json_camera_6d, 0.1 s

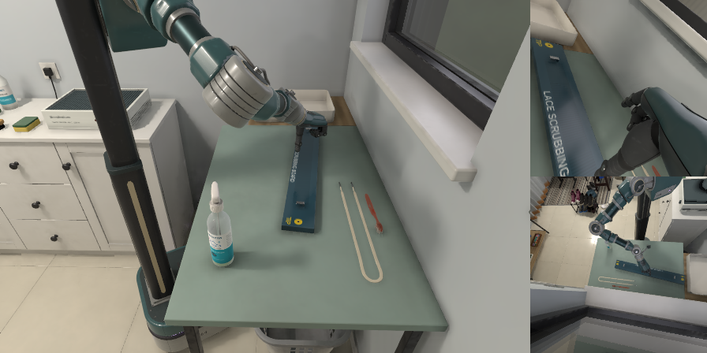R 152 -120 1047, 17 71 69, 79 -51 33, 72, tips 15 -12 123, 15 105 124, 6 43 75, -10 40 66, -21 39 60. Base. Camera 638, -1 -81 -58
{"arm": {"position": [0.152, -0.120, 1.047], "rotation": [-0.587, -0.490, 0.645, 0.793, -0.510, 0.334], "gripper": 0.072, "thumb": [0.015, -0.012, 0.123], "index": [0.015, 0.105, 0.124], "middle": [0.006, 0.043, 0.075], "ring": [-0.010, 0.040, 0.066], "little": [-0.021, 0.039, 0.060]}, "base": [0.000, 0.000, 0.000]}

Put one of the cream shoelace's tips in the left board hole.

{"arm": {"position": [0.169, -0.113, 1.032], "rotation": [-0.406, -0.560, 0.722, 0.891, -0.417, 0.178], "gripper": 0.072, "thumb": [0.015, -0.012, 0.123], "index": [0.015, 0.106, 0.124], "middle": [0.006, 0.043, 0.075], "ring": [-0.010, 0.040, 0.066], "little": [-0.021, 0.038, 0.060]}, "base": [0.000, 0.000, 0.000]}
